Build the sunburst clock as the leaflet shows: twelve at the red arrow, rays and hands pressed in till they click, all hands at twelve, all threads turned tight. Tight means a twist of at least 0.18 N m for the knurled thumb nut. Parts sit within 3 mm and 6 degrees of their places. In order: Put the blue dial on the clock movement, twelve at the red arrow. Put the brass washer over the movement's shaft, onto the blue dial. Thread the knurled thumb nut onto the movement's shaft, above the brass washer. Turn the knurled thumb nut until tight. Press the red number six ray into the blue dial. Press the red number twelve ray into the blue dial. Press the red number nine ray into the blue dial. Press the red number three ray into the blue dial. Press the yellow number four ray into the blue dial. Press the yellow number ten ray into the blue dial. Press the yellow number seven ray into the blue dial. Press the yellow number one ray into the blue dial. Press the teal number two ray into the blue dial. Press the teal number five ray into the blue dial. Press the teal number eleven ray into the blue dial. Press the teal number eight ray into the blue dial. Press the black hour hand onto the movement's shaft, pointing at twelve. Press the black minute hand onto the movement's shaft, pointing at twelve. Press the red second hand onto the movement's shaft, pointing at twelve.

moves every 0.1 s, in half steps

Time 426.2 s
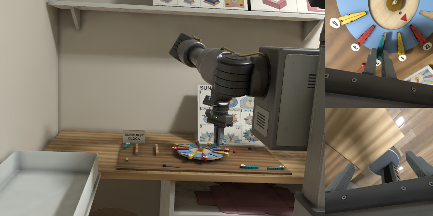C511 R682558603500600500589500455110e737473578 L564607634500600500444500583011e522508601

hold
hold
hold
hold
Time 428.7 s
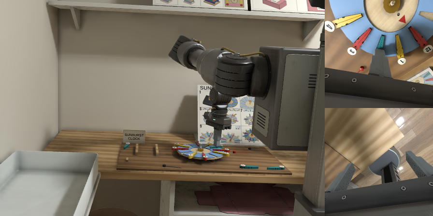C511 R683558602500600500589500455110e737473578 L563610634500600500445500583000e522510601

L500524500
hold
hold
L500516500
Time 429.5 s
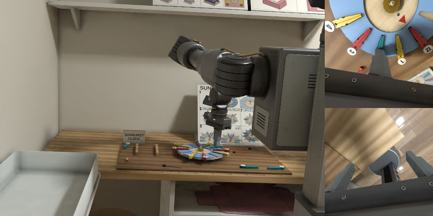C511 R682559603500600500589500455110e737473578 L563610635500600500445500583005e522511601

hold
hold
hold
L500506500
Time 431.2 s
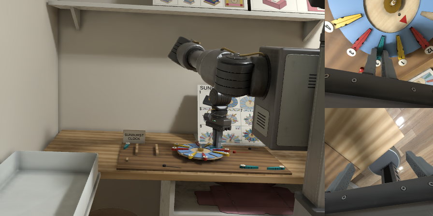C511 R682558603500600500589500455110e737473578 L564611634500600500445500584011e521511601

L500494500
hold
hold
hold
L500500500500500500511
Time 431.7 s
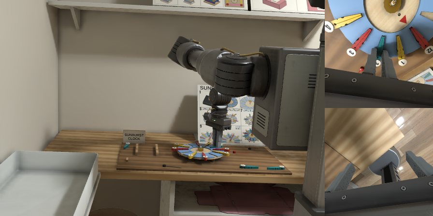C511 R682558603500600500589500455110e737473578 L563610634500600500445500583011e521511601

L500504500
hold
hold
hold
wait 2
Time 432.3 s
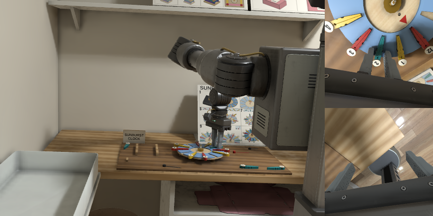C511 R682558603500600500589500455110e737473578 L564611634500600500445500583022e521512601

L503482496
L514466488500502500500
L545466461500510500500e516468501
L578480434500518500500
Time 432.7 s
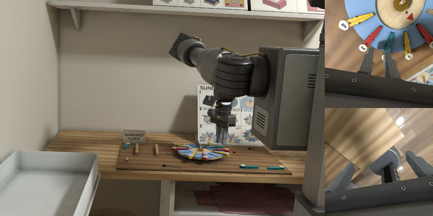C511 R682558603500600500589500455110e737473578 L570606629501600500449500586022e522508601

L597494419500522502500
L602498416500524502500
L602500414500524500500
L602500414498522498500e587498513
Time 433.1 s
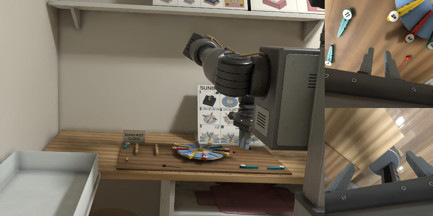C511 R683559603500600500589500455110e737473578 L590605612500600501464499593022e535507604

L602500414498522500500
L600500416500522500500
L597508417500522500500
L586516427500520500500
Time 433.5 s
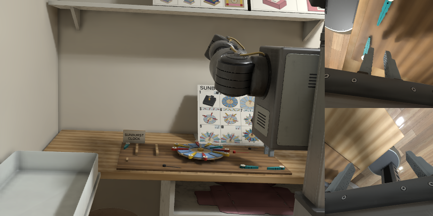C511 R683559603500600500589500455110e737473578 L611606595500600500478500598022e556507605

L553530454498512500500
L521540481
L500530498
L498512502500500498500
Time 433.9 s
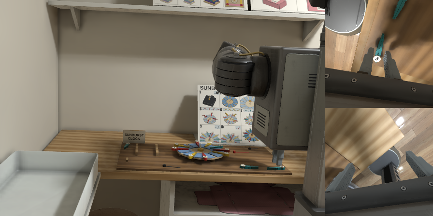C511 R682559603500600500589500455110e737473578 L615612591500600500482500598022e564513605

hold
hold
hold
hold
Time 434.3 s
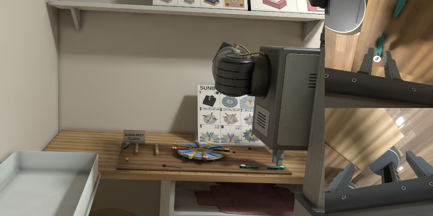C511 R683558603500600500589500455110e737473578 L615612591500600500482500598022e564514605

hold
L498514502
L500528502
L500524500
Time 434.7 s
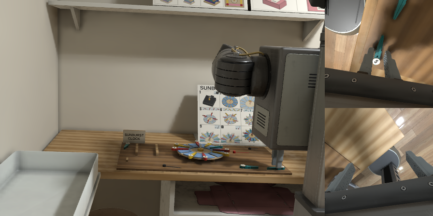C511 R683558603500600500589500455110e737473578 L615616591500600500482500598022e564516606

hold
hold
L500498500500502500485
hold
L500500500500500500500
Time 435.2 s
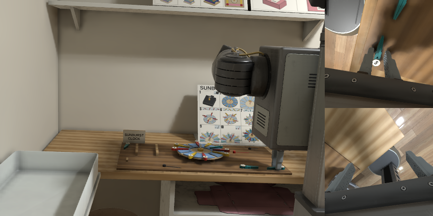C511 R682558603500600500589500455110e737473578 L615616591500600500483500598017e564517606

hold
hold
hold
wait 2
L498484500
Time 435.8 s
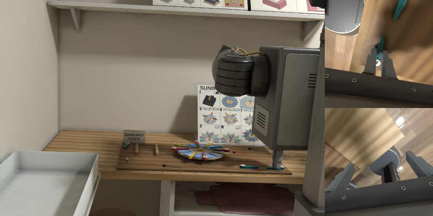C511 R683558603500600500589500455110e737473578 L615616591500600500482500598011e564517606

L494468501500502500500e496466497
L468450507500518500500
L437446513500536500500
L408462519500552500500
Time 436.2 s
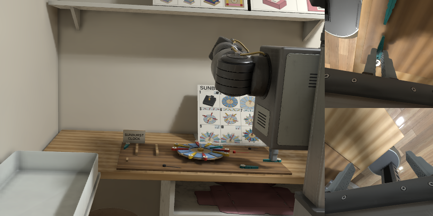C511 R683559603500600500589500455110e737473578 L609607593500600500495500600011e557508605

L391486522500562500500
L384500525500566500500
L386502527500566500500e387488483
L386500525500566502500e393484475
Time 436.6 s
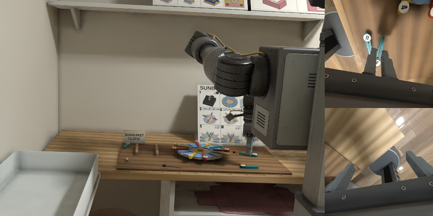C511 R682559603500600500589500455110e737473578 L586606598501600500539500592011e534504603

L386498523500566502500e394486469
L386500523500568500500e399490462
L397502523500564500500
L424510517500546500500
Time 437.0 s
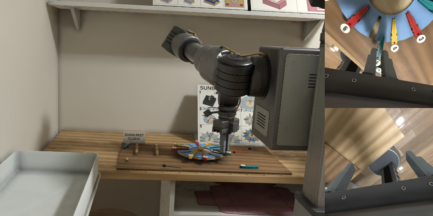C511 R682559603500600500589500455110e737473578 L563606602500600500576500565011e513502596

L453512512502526500500
L479510504
hold
hold
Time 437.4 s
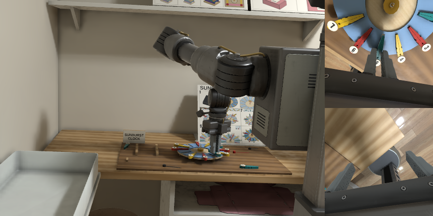C511 R683558603500600500589500455110e737473578 L557608604500600500583500555011e507503594

hold
hold
L502506500
L502512500
L502516500
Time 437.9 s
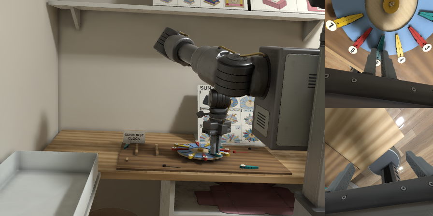C511 R682558603500600500589500455110e737473578 L557609604500600500583500555011e508504594

L500514500
L500508500
L500502500500500500511
hold
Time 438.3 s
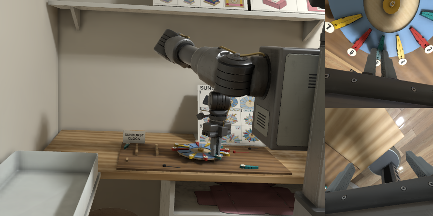C511 R682558602500600500589500455110e737473578 L557610604500600500583500555011e508506594

hold
hold
hold
L500492500
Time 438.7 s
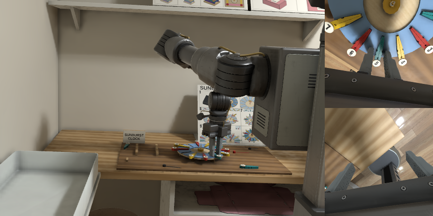C511 R682558603500600500589500455110e737473578 L558611604500600500583500555023e508506595

L500488500500500500477
L500490500
hold
hold
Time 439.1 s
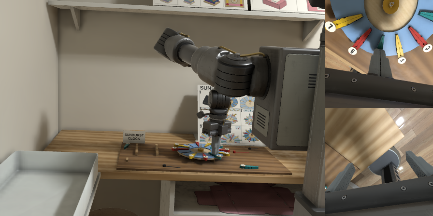C511 R682558603500600500589500455110e737473578 L557609604500600500583500555000e508505594

hold
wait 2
L500508500
L500514500
L500518500
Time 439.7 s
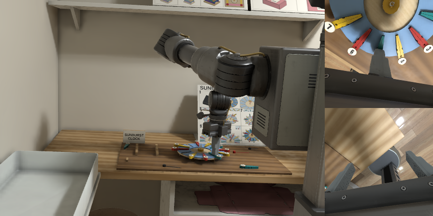C511 R683558602500600500589500455110e737473578 L558610604500600500583500555000e508505594

L500524500
L498524500
L498522500
L498516500
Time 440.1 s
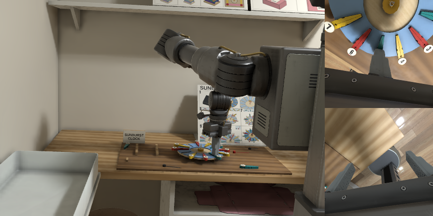C511 R683558602500600500589500455110e737473578 L558610604500600501583499555000e508506594

L498508500
L498502500
L498496500498500500523
L498494500
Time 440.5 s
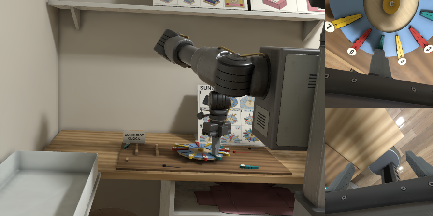C511 R683559603500600500589500455110e737473578 L557610604500600500583500555000e508506594

hold
hold
hold
hold
hold
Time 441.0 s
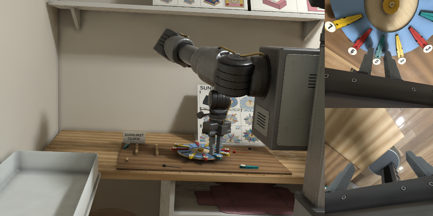C511 R682558603500600500589500455110e737473578 L557609604500600500583500555023e508505594

L500506500
L500510500
L500510500
hold
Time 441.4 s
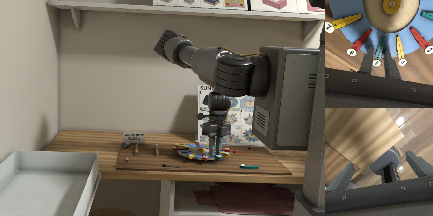C511 R682558603500600500589500455110e737473578 L557611604500600500583500555023e508506594

hold
L500500498500500500484
hold
hold
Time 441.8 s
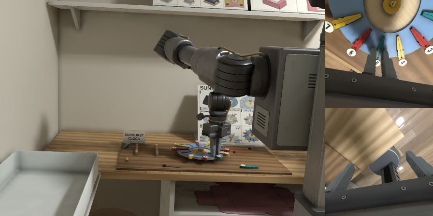C511 R682558603500600500589500455110e737473578 L557611604500600500583500555012e508506594

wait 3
L500496500
L500494500
hold
hold
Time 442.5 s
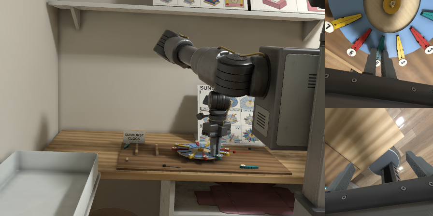C511 R682558603500600500589500455110e737473578 L557610604500600499583500555011e508506594

hold
L500500500502500500511
L500504500
hold
hold
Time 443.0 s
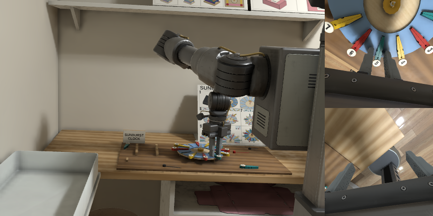C511 R682558603500600500589500455110e737473578 L557611604500600500583500555022e508507594

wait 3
L507488497500498500500
L515478493500490500500
L544478481500460500500e540482515
L573488468500430502500e568492530
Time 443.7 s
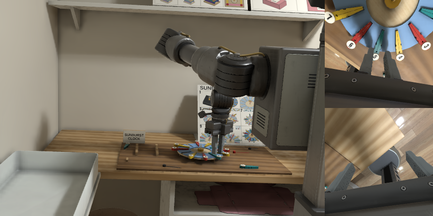C511 R682558603500600500589500455110e737473578 L561608602500600500576500565022e511504595

L596496460500412502500e593502538
L603500457500404500500e597510537
L597506458500406500500e598514531
L579514465498416500500e585520523
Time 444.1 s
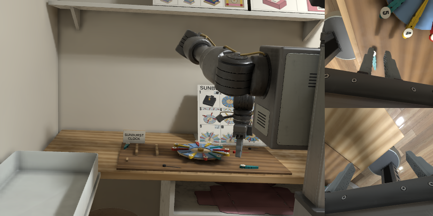C511 R683559603500600500589500455110e737473578 L581607594500600500523500597022e530505603

L553524477498446500500
L526526488500478498500
L509520495
L502508498
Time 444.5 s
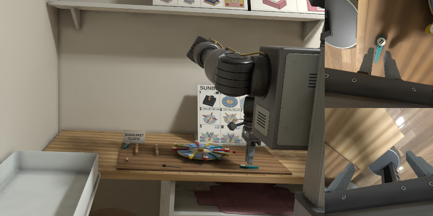C511 R683559603500600500589500455110e737473578 L588612591500600500499500600022e539510605

hold
hold
hold
hold
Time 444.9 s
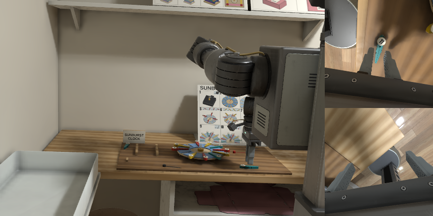C511 R683558603500600500589500455110e737473578 L589612591500600500499500600022e539510605

hold
L498516500
L498528500
L500524500
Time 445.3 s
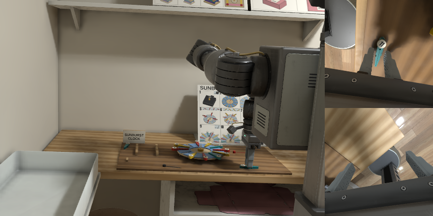C511 R683558603500600500589500455110e737473578 L588616591500600500499500600022e539513605

hold
hold
L498498500500500500485
hold
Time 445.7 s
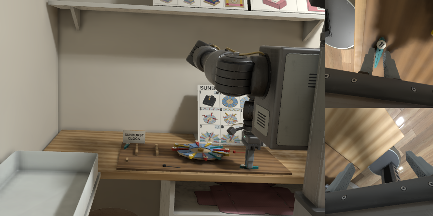C511 R683558603500600500589500455110e737473578 L588616591500600500499500600013e539514605

hold
hold
hold
hold
L500480500
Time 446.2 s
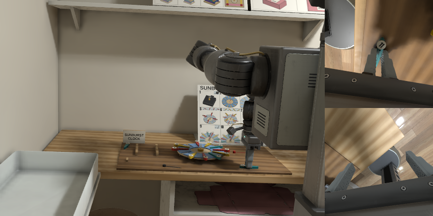C511 R683558603500600500589500455110e737473578 L588616591500600500499500600011e539514605

L498456502
L483428515500508500500
L464418532500520500500
L435440558500534500500e426440471
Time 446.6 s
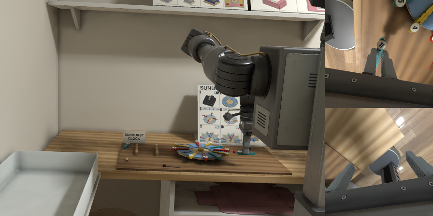C511 R683559603500600500589500455110e737473578 L584602595500600500508500600011e533503603

L413474578500544500500
L401496591500550500500
L399502592500552500500
L402502589502552500500
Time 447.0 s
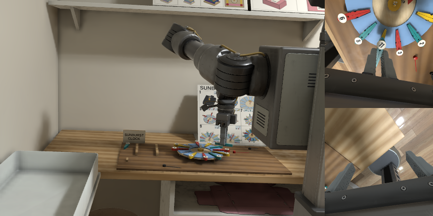C511 R682558603500600500589500455110e737473578 L563601613501600499542500591011e515500597

L402500587502552502500e457496478
L402498589502552502500e469492482
L401500591502552500500e472510487
L406508587502550500500e475530494
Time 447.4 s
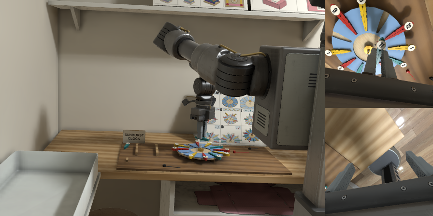C511 R683559602500600500589500455110e737473578 L543601632500600500572500570011e507500593

L414520576500546500500e486540502
L442532551500532500500
L474542522
L495530505
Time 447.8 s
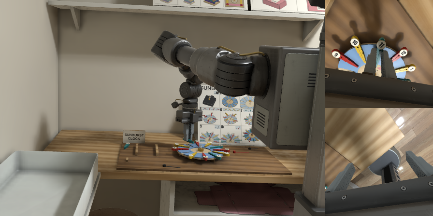C511 R682559603500600500589500455110e737473578 L533607641500600499583500556011e506507594

hold
L502500500502500500500
hold
hold
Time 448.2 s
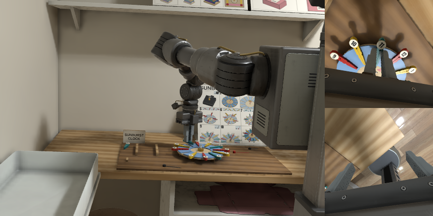C511 R682558603500600500589500455110e737473578 L533608641500600500583500555011e506508594

L502506500
L502510502500502502500e500516502
L500514502e498522502
L498514500e498522502
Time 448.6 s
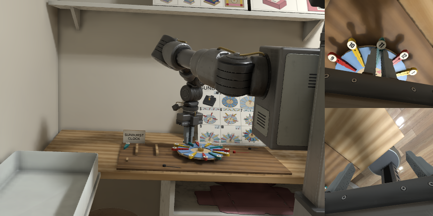C511 R683559603500600500589500455110e737473578 L533610641499600500584501555011e506511594

hold
L500502500500500500511
hold
hold
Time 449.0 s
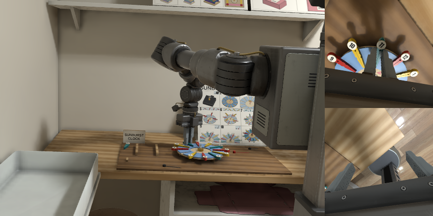C511 R683558603500600500589500455110e737473578 L533611641499600500584501555018e506512594

hold
hold
L500494498
L503488496500498500477
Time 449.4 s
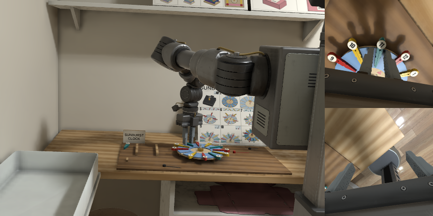C511 R682558603500600500589500455110e737473578 L533610641499600500584501555022e506512594

L502488498
hold
hold
hold
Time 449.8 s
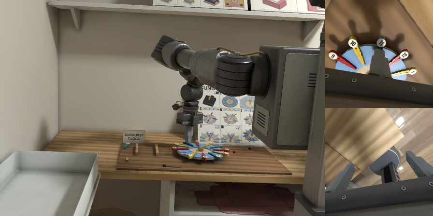C511 R682558603500600500589500455110e737473578 L533609641499600500583501555000e506511594

hold
L500500498
L500506498
L500514500
L500520500
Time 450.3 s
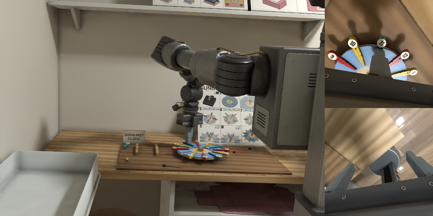C511 R683558602500600500589500455110e737473578 L533610641499600500583501555000e506512594

L500524500
hold
hold
L498516500
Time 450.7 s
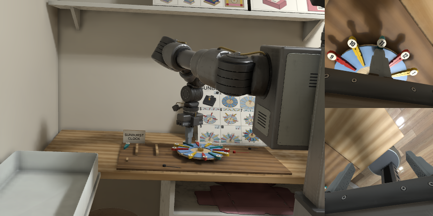C511 R683558602500600500589500455110e737473579 L533610640499600500583501556000e506512594

L498508500
L498500500
L500494500500500500523
hold
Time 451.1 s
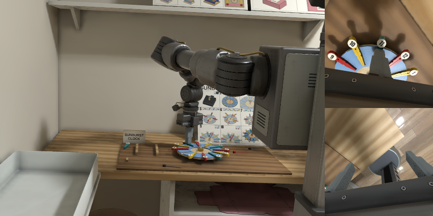C511 R682559603500600500589500455110e737473578 L533610641499600500583501555000e505512594

L500494500
hold
L500500500
L500508500
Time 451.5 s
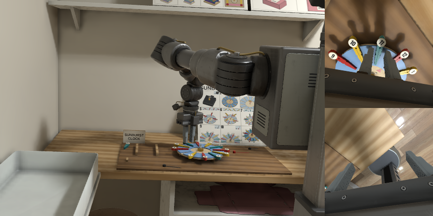C511 R683558603500600500589500455110e737473578 L533609641499600500583501555023e505512594

L500512500
hold
hold
L500500500
L500500500500500500484
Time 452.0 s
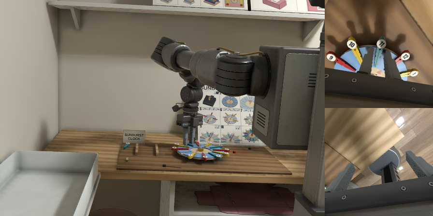C511 R682558603500600500589500455110e737473578 L533611641499600500583501555023e506513594

hold
hold
hold
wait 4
L500496500
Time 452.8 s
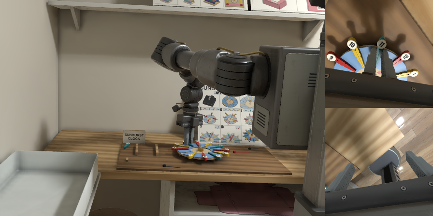C511 R682558603500600500589500455110e737473578 L533611641499600500583501555011e506513594

L500494500
hold
hold
hold
L500500500500500500511
